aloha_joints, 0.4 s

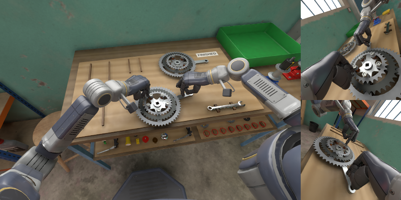R joints 74 67 -93 89 120 -61 -66, 454 -206 30, 4 34 -94, 37 87 33, 0, tips 21 44 81, 20 35 118, 6 44 74, -10 40 66, -23 39 60. L joints 34 39 -73 108 42 -58 6, 455 -49 53, 14 -31 -94, -62 72 -33, 0, tips 21 -45 80, 18 -46 124, 6 -44 74, -10 -40 67, -22 -39 60. Torso joints 508. Base. Camera 99 -11 537, 55 -8 -83, -15 -99 0
[0.600, 0.683, -1.274, 1.877, 0.734, -1.008, 0.099, 0.00, 0.021, -0.045, 0.080, 0.018, -0.046, 0.124, 0.006, -0.044, 0.074, -0.010, -0.040, 0.067, -0.022, -0.039, 0.060, 1.297, 1.171, -1.618, 1.561, 2.087, -1.057, -1.144, 0.00, 0.021, 0.044, 0.081, 0.020, 0.035, 0.118, 0.006, 0.044, 0.074, -0.010, 0.040, 0.066, -0.023, 0.039, 0.060, 0.508, 0.000, 0.000, 0.000]

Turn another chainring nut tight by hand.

[0.501, 0.695, -1.255, 1.850, 0.670, -1.002, 0.174, 0.00, 0.021, -0.045, 0.081, 0.018, -0.045, 0.123, 0.006, -0.044, 0.074, -0.010, -0.040, 0.066, -0.022, -0.038, 0.060, 1.290, 1.153, -1.627, 1.543, 2.078, -1.049, -1.166, 0.00, 0.021, 0.044, 0.081, 0.014, 0.053, 0.125, 0.006, 0.044, 0.075, -0.010, 0.040, 0.066, -0.022, 0.039, 0.060, 0.507, 0.000, 0.000, 0.000]
